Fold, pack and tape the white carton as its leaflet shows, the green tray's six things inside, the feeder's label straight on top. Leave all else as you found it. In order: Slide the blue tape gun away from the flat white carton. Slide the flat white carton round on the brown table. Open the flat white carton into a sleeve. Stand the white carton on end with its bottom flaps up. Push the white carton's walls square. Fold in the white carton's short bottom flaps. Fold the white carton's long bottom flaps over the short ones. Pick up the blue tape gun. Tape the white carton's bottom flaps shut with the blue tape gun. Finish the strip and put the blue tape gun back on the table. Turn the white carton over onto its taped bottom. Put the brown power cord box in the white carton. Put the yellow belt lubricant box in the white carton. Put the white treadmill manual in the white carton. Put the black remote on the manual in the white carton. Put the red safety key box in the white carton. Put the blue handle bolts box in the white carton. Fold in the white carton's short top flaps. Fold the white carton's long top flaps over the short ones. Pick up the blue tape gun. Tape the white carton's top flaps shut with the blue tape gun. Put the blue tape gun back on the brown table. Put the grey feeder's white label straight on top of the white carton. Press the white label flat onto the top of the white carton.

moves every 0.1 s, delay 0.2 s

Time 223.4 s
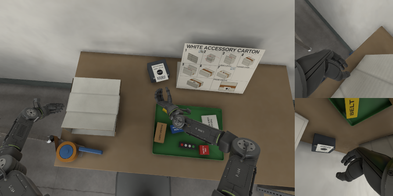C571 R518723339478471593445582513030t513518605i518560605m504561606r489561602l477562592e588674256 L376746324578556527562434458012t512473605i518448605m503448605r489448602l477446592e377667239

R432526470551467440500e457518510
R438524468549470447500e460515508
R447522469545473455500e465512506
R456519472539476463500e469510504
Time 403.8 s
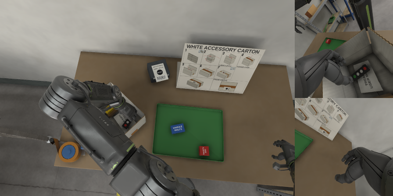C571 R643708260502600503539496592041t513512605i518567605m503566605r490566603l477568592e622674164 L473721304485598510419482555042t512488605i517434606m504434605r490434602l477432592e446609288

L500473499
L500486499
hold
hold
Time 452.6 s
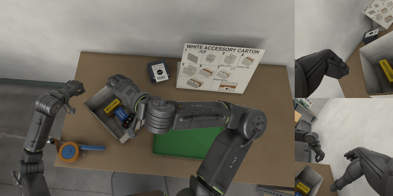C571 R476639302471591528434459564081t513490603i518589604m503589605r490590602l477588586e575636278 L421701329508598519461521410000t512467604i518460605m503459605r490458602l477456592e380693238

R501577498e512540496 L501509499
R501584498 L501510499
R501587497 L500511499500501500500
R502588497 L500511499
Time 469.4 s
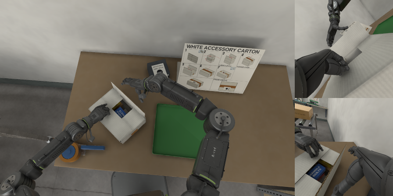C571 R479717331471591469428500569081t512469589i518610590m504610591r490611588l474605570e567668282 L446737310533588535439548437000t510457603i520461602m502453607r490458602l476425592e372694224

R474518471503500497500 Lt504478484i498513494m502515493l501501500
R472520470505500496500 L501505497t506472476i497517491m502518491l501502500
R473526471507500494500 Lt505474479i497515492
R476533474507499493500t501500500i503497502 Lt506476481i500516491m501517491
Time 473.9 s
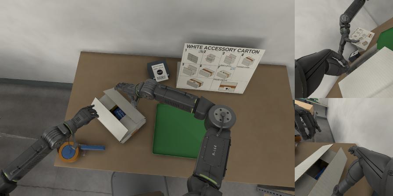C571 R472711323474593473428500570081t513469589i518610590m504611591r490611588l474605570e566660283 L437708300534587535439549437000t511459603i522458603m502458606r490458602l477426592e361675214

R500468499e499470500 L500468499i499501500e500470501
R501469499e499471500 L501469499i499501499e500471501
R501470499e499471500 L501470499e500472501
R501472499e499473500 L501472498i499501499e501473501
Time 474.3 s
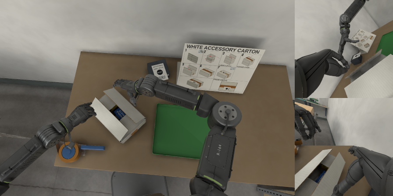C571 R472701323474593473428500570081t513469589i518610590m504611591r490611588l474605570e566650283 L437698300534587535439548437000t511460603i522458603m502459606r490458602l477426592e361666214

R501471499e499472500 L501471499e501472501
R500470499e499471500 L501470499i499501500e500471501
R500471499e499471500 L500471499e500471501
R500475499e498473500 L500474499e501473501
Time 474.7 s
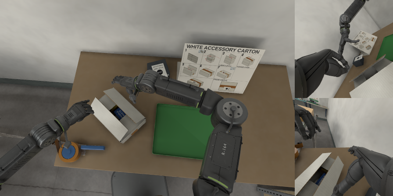C571 R472692323474593473428500570081t513469589i518610590m504611591r490611588l474605570e566641283 L437689300534587535439549437000t511461603i521459602m502459606r490458602l477426592e361657214

R501481498e498478500 L501481499e501477501
R501489498 Le501486501
L501495498i499502499
hold
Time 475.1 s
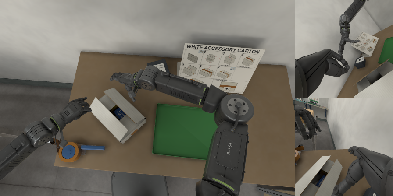C571 R472684323474593473428500570081t513469589i518610590m504611591r490611588l474605570e565632283 L437681300534587535439549437000t511461603i521459603m502459606r490458602l477426592e361648214

Lm500499500
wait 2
L500505495498498500500t499505501i499503499r500499500
L498512491496496501500t499513502i500495501m499492501r500495500l500501500
L495523483493491501500t499525503i500481502m499480502r498481501
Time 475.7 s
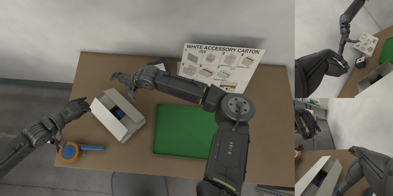C571 R472684323474593473428500570081t513469589i518610590m504611591r490611588l474605570e565631283 L437681300534587535439549437000t511461604i520459602m502458606r490458602l477426592e361646214

L492533476490486502500t499528501i501475501m500475501r499473501l501507500
L489545467486481502500t500521500i501478500m501481500r499480500l500503499
L487554462483478502500t501510499i499487500m502490498l500500499
L485560459482476502500t502503499i498494500r501497499
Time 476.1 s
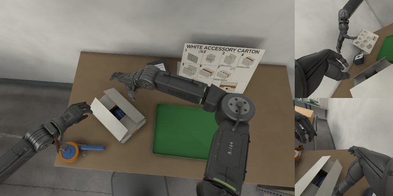C571 R472684323474593473428500570081t513469589i518610590m504611591r490611588l474605570e565631283 L436687296530590532444544429026t509482606i521445604m501441608r489443603l477429593e361649210

L485562457481475503500i497498501l500498500
L484563456481474503500
L484563457481474504500t501499500
L485559460482476504500
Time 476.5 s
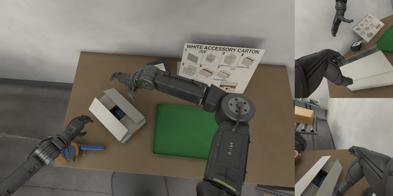C571 R472684323474593473428500570081t513469589i518610590m504611591r490611588l474605570e565631283 L431705284522595520463528411047t511491605i519432604m503432606r489432603l477429592e365657198

L487552464484479503500t501499500
L491540471487484502500
L493529479491488502500t501499500i500500501
L496517487
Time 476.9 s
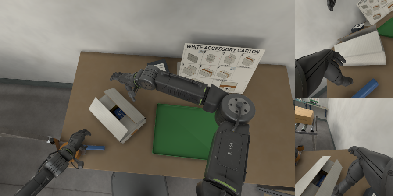C571 R472684323474593473428500570081t513469589i518610590m504611591r490611588l474605570e565631283 L426724271516599506487508401046t512491605i518432604m503431606r490432602l477430592e371665187

L498509493497496501500
hold
hold
hold
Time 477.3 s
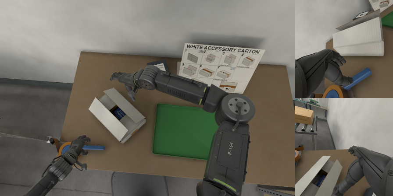C571 R472684323474593473428500570081t513469589i518610590m504611591r490611588l474605570e565631283 L424731266514599500498501400046t512490605i518432605m503431606r490432602l477430592e374667184

hold
L501505499
L501512499
L501524499
L501535499500501500500
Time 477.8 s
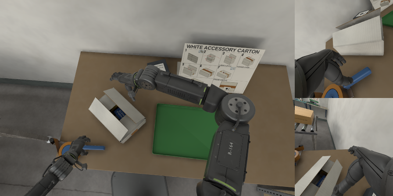C571 R472684323474593473428500570081t513469589i518610590m504611591r490611588l474605570e565631283 L424732266514599500498500400046t512490605i518432605m503431606r490432602l477430592e374668184

L501543498
L501547498
L501545498
L501542498
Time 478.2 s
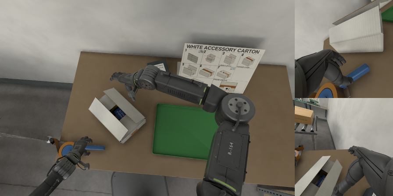C571 R472684323474593473428500570081t513469589i518610590m504611591r490611588l474605570e565631283 L424742266514599499498500400046t512490605i518432605m503431606r490432602l477430592e378671184

L501535499
L500529499
L500521499
L500515499
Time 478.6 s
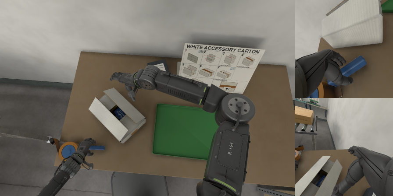C571 R472684323474593473428500570081t513469589i518610590m504611591r490611588l474605570e565631283 L424755265514599499497500400046t512490605i518432605m503431606r490432602l477430592e384677185

hold
L501504499
hold
L500500499
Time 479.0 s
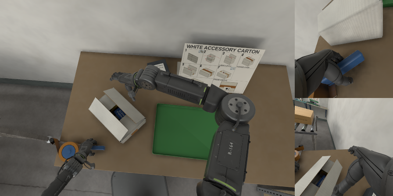C571 R472684323474593473428500570081t513469589i518610590m504611591r490611588l474605570e565631283 L424761265514599499497500400046t512490605i518432605m503431606r490432602l477430592e387679186

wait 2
Lt501491500i500512500m500512500r500512500l499510501
Lt502478499i501512500r499515499l499517501
Lt505466493i500518496m501517494r500517496l499517500
Lt506461483i500518495m501517493r501517494l502516498
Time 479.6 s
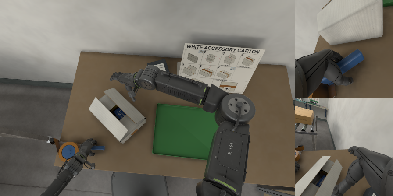C571 R472684323474593473428500570081t513469589i518610590m504611591r490611588l474605570e565631283 L424762265514599499497500400043t513489605i518434606m503433606r490433603l477431592e387679186

Lt507462477i499517494m501516492r501504500l505515496
Lt506464474i499517493m501515491r501510499l505514496
Lt505472468i498516492m500514489l505513494
Lt504473467m500513489l505513494
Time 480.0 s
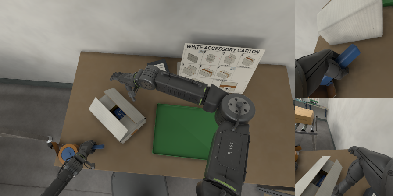C571 R472684323474593473428500570081t513469589i518610590m504611591r490611588l474605570e565631283 L424762265514599499497500400000t517457598i519450603m504454600r490453599l477451592e387679186

Lt504475466m500511488l505513493
Lt504478468m501510487l505512492
Lt503479470m501509486l505512492
hold
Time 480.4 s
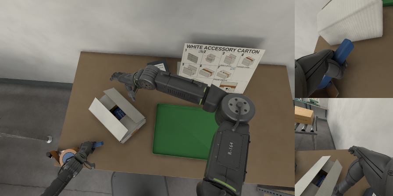C571 R472684323474593473428500570081t513469589i518610590m504611591r490611588l474605570e565631283 L424762265514599499497500400000t519448589i520447603m504470587r490457599l480460588e387679186

Lm500505488
Lm499506486l504506496
Lm498505486
Lm498505486
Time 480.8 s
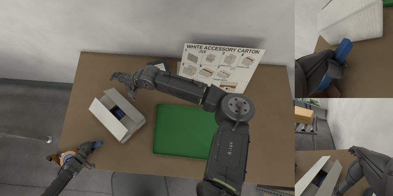C571 R472684323474593473428500570081t513469589i518610590m504611591r490611588l474605570e565631283 L424762265515599500497500400000t519447586i520448602m505475577r490457599l481466584e387679186

hold
L500497499
hold
hold
hold
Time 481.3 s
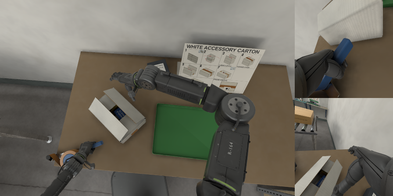C571 R472684323474593473428500570081t513469589i518610590m504611591r490611588l474605570e565631283 L424762265515599500497500400000t519446586i520449602m504475575r490457599l481466584e387679186

hold
Lt501484489i497516492m501501492r501512491l504504495
Lm501501491r502514490l504505494
Lr502514489
Lr502512488l503503496
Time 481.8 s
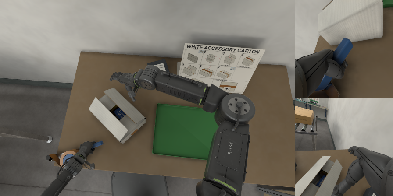C571 R472684323474593473428500570081t513469589i518610590m504611591r490611588l474605570e565631283 L424762265515599500497500400000t519446586i519449602m504474575r491460598l481467584e387679185

Lm500503491r502511487
Lt502483486r501508488
Lt502483485r500508486
Lr499508486l503502497
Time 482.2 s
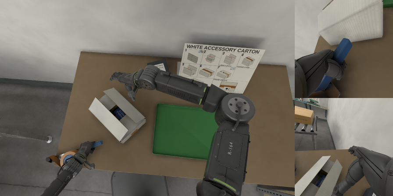C571 R472684323474593473428500570081t513469589i518610590m504611591r490611588l474605570e565631283 L424762265515599500497500400000t519447589i517447602m505473575r493476583l482467581e387679185

hold
Lt502484487r501503491
Li500518492r501503490l503502497
Lt503485489
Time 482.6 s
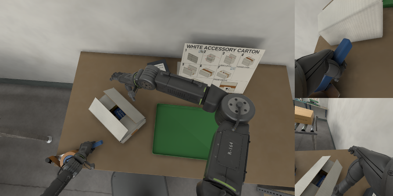C571 R472684323474593473428500570081t513469589i518610590m504611591r490611588l474605570e565631283 L424762265515599500497500400000t519446588i517446602m505473575r492479577l483469579e387679185

Lr501504491l503502496
Lt503486490
Lt503496499i499509501m500500494r500499495l502502495
Lt510525513i499513497m500503490r500502492l504508489
